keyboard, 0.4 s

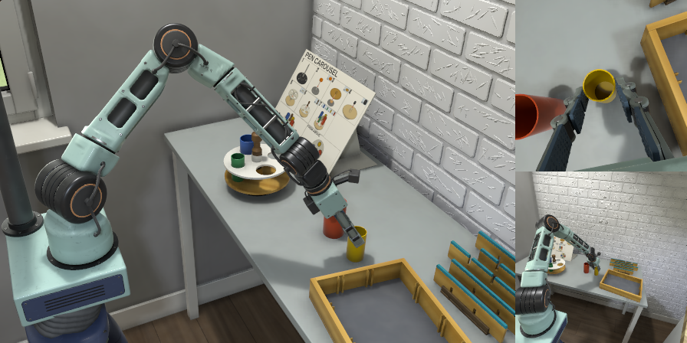R 232 875 1112, 50 85 13, 25 0 -97, 44. Base. Camera 958, 0 53 85, 100 0 0

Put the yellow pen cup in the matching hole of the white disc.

> x8
